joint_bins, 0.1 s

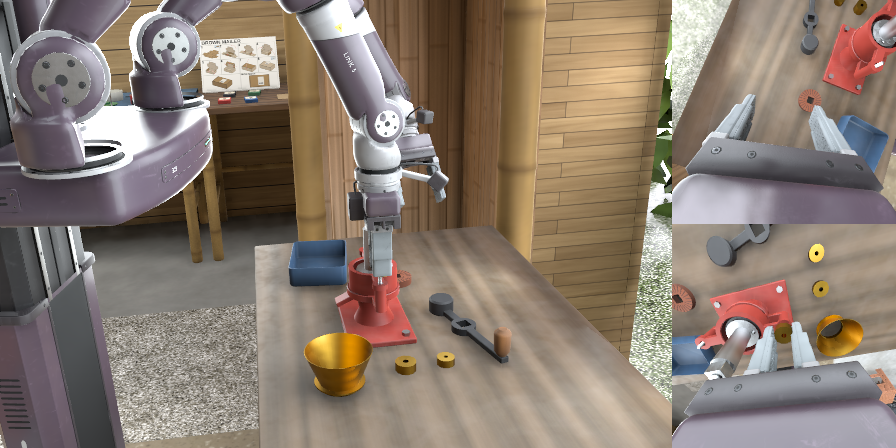R joints -25 35 42 77 0 26 -164, 427 -18 138, 0 0 -100, 16 -99 0, 24. L joints 29 45 41 63 52 47 41, 498 285 144, 23 -52 -82, -92 -39 -1, 76. Torso joints 838. Base. Camera 453 -956 552, -9 93 -35, 100 8 -5

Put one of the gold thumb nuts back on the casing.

129 127 129 129 131 126 124 34 128 128 128 128 128 128 128 207 128 128 128 128
